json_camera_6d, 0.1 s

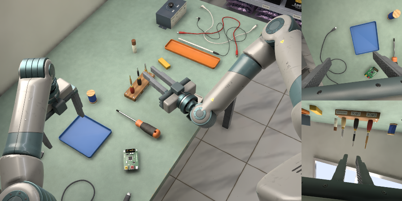R -3 -98 1217, -66 -57 49, -75 56 -36, 25. L -266 85 1058, 6 60 80, 61 -65 45, 128. Camera 1056, -6 -60 -80
{"right": {"position": [-0.003, -0.098, 1.217], "rotation": [0.066, 0.607, 0.792, -0.748, 0.555, -0.363], "gripper": 0.025}, "left": {"position": [-0.266, 0.085, 1.058], "rotation": [-0.790, -0.457, 0.408, 0.609, -0.654, 0.447], "gripper": 0.128}}

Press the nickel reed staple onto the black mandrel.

{"right": {"position": [0.000, -0.099, 1.208], "rotation": [0.063, 0.605, 0.794, -0.748, 0.555, -0.363], "gripper": 0.025}, "left": {"position": [-0.266, 0.085, 1.058], "rotation": [-0.790, -0.458, 0.408, 0.610, -0.655, 0.447], "gripper": 0.128}}
